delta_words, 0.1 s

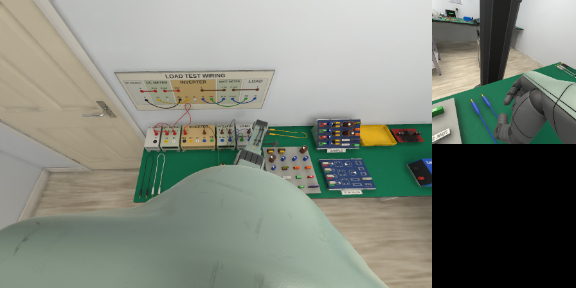R 216 936 336, 29 92 -28, -75 3 -66, 10, tips 22 35 128, 24 77 131, 7 52 89, -14 48 80. Base. Head 15 61. Camera 1001, 0 88 48, 100 0 0

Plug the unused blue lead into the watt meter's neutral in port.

R right 1 down 3 near 8 open 1t500500500i500500500m500500500r500500500 B500500500 E501500
